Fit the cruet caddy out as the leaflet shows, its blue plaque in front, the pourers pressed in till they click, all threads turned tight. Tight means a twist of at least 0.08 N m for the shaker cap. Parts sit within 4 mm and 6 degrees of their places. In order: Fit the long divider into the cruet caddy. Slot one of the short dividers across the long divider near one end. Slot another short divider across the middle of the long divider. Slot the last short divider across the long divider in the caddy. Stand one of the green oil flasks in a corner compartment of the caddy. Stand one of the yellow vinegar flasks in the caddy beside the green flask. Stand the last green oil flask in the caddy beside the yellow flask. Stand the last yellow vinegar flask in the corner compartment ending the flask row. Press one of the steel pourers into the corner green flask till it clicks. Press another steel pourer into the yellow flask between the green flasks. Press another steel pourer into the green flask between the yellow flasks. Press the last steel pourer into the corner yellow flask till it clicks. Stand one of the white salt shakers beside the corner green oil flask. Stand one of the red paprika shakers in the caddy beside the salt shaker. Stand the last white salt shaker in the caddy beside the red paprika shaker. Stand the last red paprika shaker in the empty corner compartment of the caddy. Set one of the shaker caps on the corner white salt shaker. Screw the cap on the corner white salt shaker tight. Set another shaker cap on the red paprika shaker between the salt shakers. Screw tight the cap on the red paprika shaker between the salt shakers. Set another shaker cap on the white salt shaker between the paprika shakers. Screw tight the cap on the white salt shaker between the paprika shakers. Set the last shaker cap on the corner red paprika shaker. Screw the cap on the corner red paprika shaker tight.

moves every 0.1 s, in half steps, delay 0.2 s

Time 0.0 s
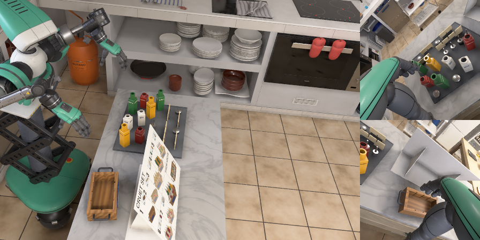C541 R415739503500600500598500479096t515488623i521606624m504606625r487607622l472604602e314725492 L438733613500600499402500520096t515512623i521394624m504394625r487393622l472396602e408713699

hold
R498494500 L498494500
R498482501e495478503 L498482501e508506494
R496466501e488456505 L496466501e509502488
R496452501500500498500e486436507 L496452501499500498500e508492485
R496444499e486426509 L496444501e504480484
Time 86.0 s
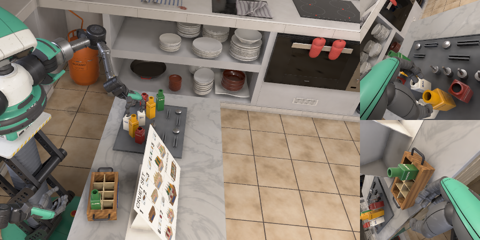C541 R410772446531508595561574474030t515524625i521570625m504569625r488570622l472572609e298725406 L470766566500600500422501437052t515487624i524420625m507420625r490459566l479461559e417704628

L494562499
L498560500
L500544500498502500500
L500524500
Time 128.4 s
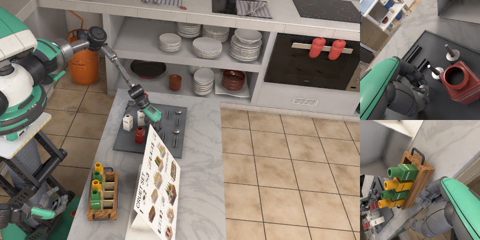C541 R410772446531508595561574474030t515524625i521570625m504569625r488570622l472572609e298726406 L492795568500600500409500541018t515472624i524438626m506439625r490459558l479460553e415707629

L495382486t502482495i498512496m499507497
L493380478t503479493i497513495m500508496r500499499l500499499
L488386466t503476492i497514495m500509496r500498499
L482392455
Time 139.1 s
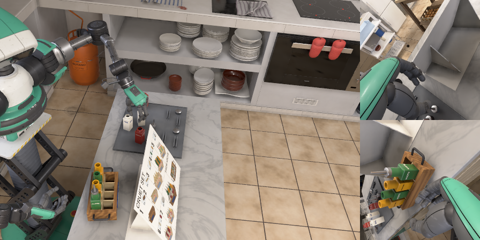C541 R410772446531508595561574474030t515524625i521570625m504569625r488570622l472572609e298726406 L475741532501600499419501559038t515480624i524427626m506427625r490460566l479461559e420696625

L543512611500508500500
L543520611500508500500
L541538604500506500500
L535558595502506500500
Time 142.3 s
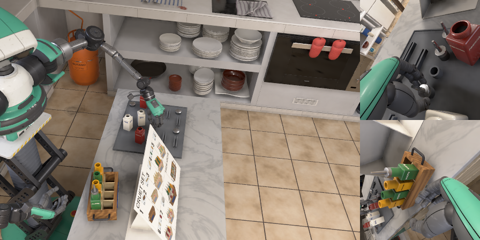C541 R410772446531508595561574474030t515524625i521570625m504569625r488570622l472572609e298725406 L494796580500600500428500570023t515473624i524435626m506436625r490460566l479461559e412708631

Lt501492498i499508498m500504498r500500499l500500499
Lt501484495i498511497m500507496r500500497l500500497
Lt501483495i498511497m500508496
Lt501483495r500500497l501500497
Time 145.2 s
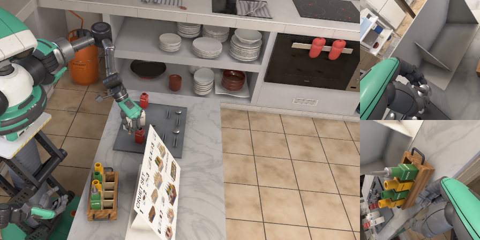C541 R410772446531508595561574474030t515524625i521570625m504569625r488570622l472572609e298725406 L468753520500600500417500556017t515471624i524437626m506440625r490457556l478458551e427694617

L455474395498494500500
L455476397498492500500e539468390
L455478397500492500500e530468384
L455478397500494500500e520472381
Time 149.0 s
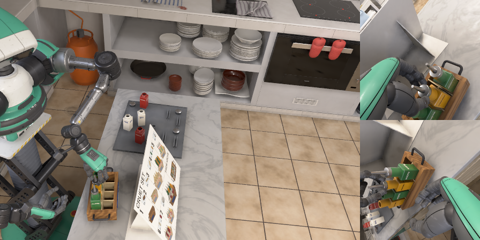C541 R410772446531508595561574474030t515524625i521570625m504569625r488570622l472572609e298726406 L441767461499600497409500542017t515471624i524438626m506440625r490457556l478458551e443695552

L500526502m499507498
L500530502m499509497
L502500499500500500500
L500500500
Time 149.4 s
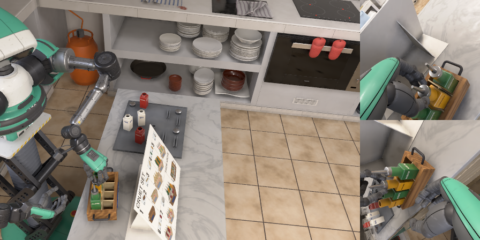C541 R410772446531508595562574474030t515524625i521570625m504569625r488570622l472572609e298726406 L442768461499600497409501542018t515472624i524438625m506440624r490457556l478458551e443695552

hold
L498502501501500502500
L498502501
hold
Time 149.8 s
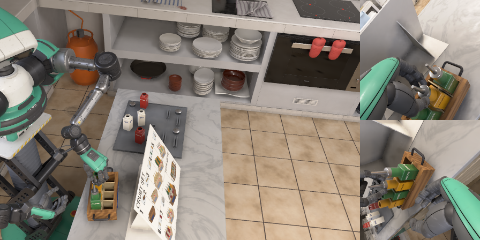C541 R410772445531508595561574474030t515524625i521570625m504569625r488570622l472572609e298726406 L442767461500600496409501542017t515472624i524438625m506441624r490457556l478458551e443695552

Lt502479494i498511497m500508497
L498502500t501491498i499505499m500503499
L498500501t500501500i500499500m500499500
Lt500501500
L500498500t500501499i500498499m500498500
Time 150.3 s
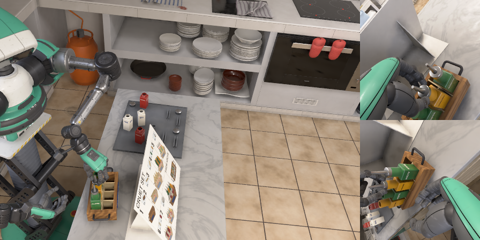C541 R410772446531508595561574474030t515524625i521570625m504569625r488570622l472572609e298726406 L442767461499600497409500542018t515473624i523438626m506441624r490457556l478458551e443695552

Lt500502500i500498500m500498500
L500496500t500504500i500495500m500495500
Lt500506500i500492500m500489500r500501502l500501501
Lt500503500m500491501r500502506l501502505
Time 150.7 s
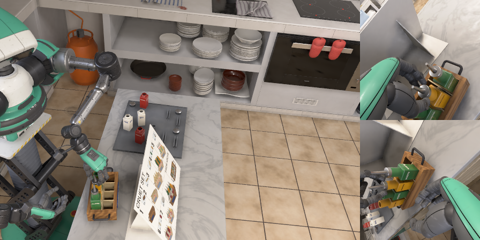C541 R410772446531508595561574474030t515524625i521570625m504569625r488570622l472572609e298726406 L441767461499600497409500542023t515475624i524435625m506438624r490457556l478458551e443695552

Lm501494501r500502504l500502504
Li500499500r500502506l501502504
Lr500501505l501502503
L500486500
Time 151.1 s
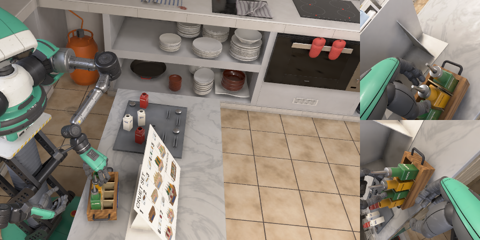C541 R410772446531508595561574474030t515524625i521570625m504569625r488570622l472572609e298726406 L441767461499600497409500542036t515479624i524428625m506428625r490459560l479460555e443695552

L501450502500504500500l500500502
L504416507500506500500r500500501e498454526
L513400522502510500500r500500501
L521402540502514500500t500501500i500499500m500499500l500499501
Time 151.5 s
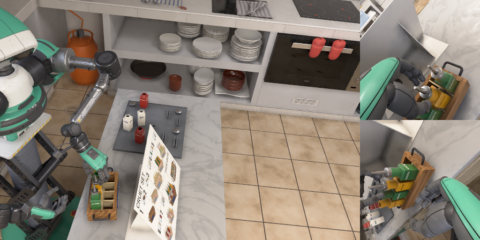C541 R410772446531508595561574474030t515524625i521570625m504569625r488570622l472572609e298726406 L441763461499600497410500543036t515479624i524428625m506428625r490460565l479462558e444694553

L535414560502516500500
L545432577500516500500
L553450589500514500500e492492611
L553466595502514500500e485498614
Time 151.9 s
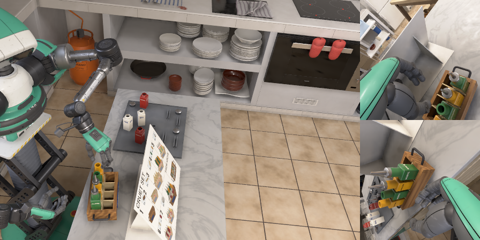C541 R410772445531508595561574474030t515524625i521570625m504569625r488570622l472572609e298726406 L445744468499600498414500550037t515480624i524427625m507427625r490460566l478461559e443685565

L555476596502516500500e478506608
L557482598502516500500e472516606
L557484598502516500500e467522601
L556484600502514500500e461520593
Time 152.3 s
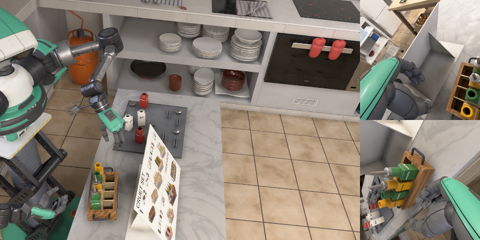C541 R410772446531508595561574474030t515524625i521570625m504569625r488570622l472572609e298725406 L456736486499600498419500559038t514480624i524427625m507427625r490460566l478461559e441685588

L557484598502514500500
L557484598500516500500
L557484598500516500500
L557490598502516500500
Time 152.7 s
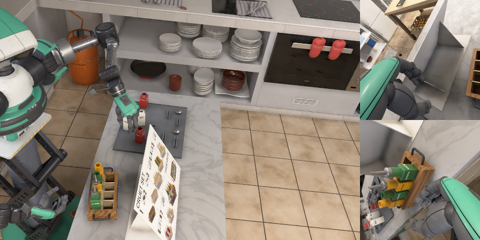C541 R410772446531508595561574474030t515524625i521570625m504569625r488570622l472572609e298726406 L468733506499600499426500567038t514480624i524427625m507427625r490460566l478461559e434689607

L557504598502516500500
L554524593502516500500
L548552583500516500500e470522532
L539574567500516498500
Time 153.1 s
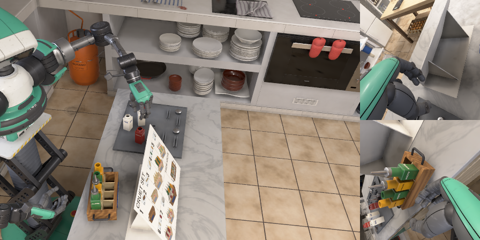C541 R410772446531508595561574474030t515524625i521570625m504569625r488570622l472572609e298726406 L479731525499600499434500575038t514480624i524427625m507427625r490460566l478461559e426694619

L531592553500514498500
L522604538502514499500
L514610526502516500500
L508612516500516500500
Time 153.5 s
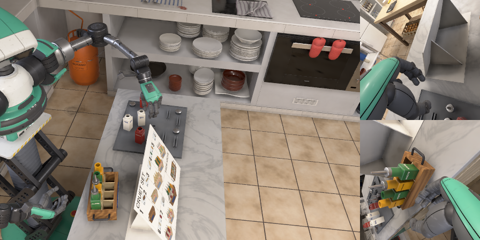C541 R410772446531508595561574474030t515524625i521570625m504569625r488570622l472572609e298726406 L488744540499600499442500582038t514480624i524427625m507427625r490460566l478461559e421699624

L505614512500516500500
L502612509500514498500e511520490
L501602504500512498500e513518487
L500580502499508498500e513516487
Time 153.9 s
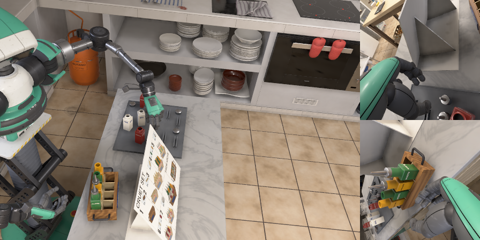C541 R410772446531508595561574474030t515524625i521570625m504569625r488570622l472572609e298726406 L490767544499600500451499587038t514480624i524427625m507427625r490460566l478461559e422705624

L500544502
L500512500
hold
hold
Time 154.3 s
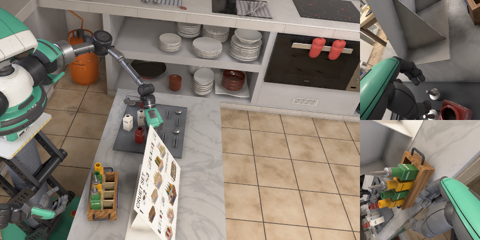C541 R410772446531508595561574474030t515524625i521570625m504569625r488570622l472572609e298726406 L490783545500600500457500590038t514480624i524427625m507427625r490460566l478461559e424708621

L500526500
L500552500500498500500
L500566500
L500556500
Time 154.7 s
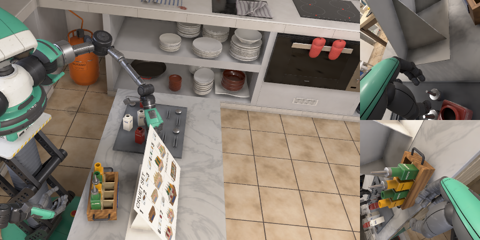C541 R410772446531508595561574474030t515524625i521570625m504569625r488570622l472572609e298726406 L491785545500600500457500590038t514480624i524427625m507427625r490460566l478461559e424708621

L500534500
hold
L500500500
Lt501498500i500503500m500503500
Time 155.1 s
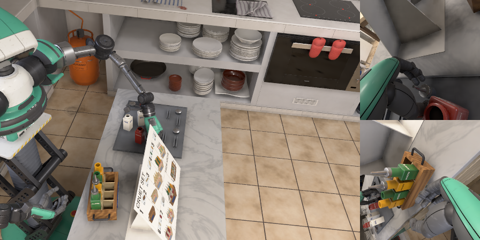C541 R410772446531508595561574474030t515524625i521570625m504569625r488570622l472572609e298726406 L491796545500600500456500590038t514480624i524427625m507427625r490460566l478461559e426712619

Lt501495500i500505500m500505500
Li500505500m500505500
Lt500496500i500505500m500505500
Lt500497500i500505500m500505500
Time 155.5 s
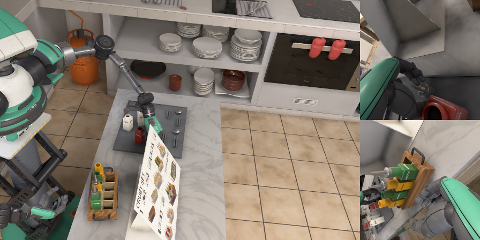C541 R410772446531508595561574474030t515524625i521570625m504569625r488570622l472572609e298726406 L490796545500600500456500590033t515478624i524429625m506429625r490460566l478461559e426712618

Lt500497500i500505500m500505500
Lt500497500i500505500m500505500
Lt500496500i500501500m500505500
Lt500501500m500505500
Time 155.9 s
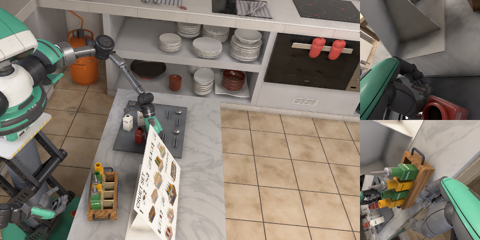C541 R410772446531508595561574474030t515524625i521570625m504569625r488570622l472572609e298726406 L491796545500600500456500590023t515474624i524435626m506436625r490460566l478461559e426712619

Lt500495499i499505499m500502499
Lt501486496i499509497m499506496r500500497l500500498
Lt501482495i499510497m499507496l501500497
Lr500500497
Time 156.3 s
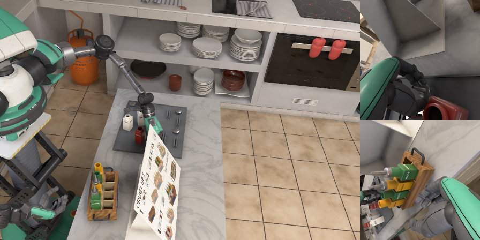C541 R410772446531508595561574474030t515524625i521570625m504569625r488570622l472572609e298726406 L491796544500600500456500590020t515473624i524436626m507439626r490460566l478461559e426712618

Lt501483495i498510497m500507497r500500497l501499497
Lt502483495i498511497r500500497
Lm500508497r500500497l500499498
Lr500500497l500500498
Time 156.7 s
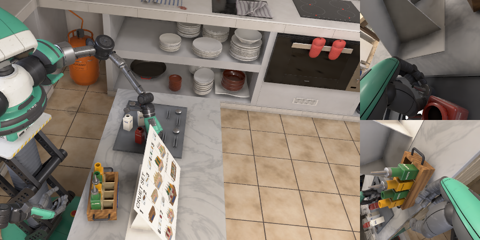C541 R410772446531508595561574474030t515524625i521570625m504569625r488570622l472572609e298726406 L491796545500600500456500590018t515471624i524437625m506439625r490460562l479460555e426712618

hold
L500482500r500499498l500499498
L500452500500498500500
L499418498500494500500t502481494i497512496r500499498l500499498
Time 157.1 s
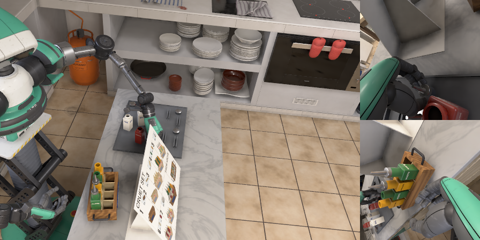C541 R410772446531508595561574474030t515524625i521570625m504569625r488570622l472572609e298726406 L491796545500600500456500590018t515471624i525437626m506440625r490460559l479460553e426712618

L497398495502488500500r499499499l500499499
L494388490502484500500t503480494r499499499e483462519
L491386486500482500500t503478493i498514496m500509496r500499499
L485390478500482500500t503477492i498514495m500510496r500498499
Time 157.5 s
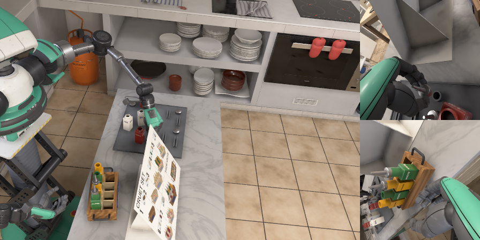C541 R410772446531508595561574474030t515524625i521570625m504569625r488570622l472572609e298726406 L490780544500600500451500587018t515471624i524437626m506440625r490459557l478458551e424708622

L479394468500484500500
L471402456500484500500
L463412442501484502500
L451428429501484502500
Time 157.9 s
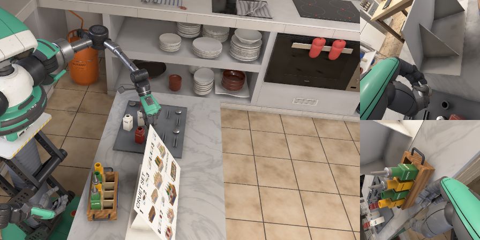C541 R410772446531508595561574474030t515524625i521570625m504569625r488570622l472572609e298726406 L487758539501600500441500581017t515471624i524437626m506440625r490457556l478458551e421702625

L446446417500482500500e527472472
L439464411500482500500e537472457
L438476407500484500500e543474449
L436484406500484500500e545472441
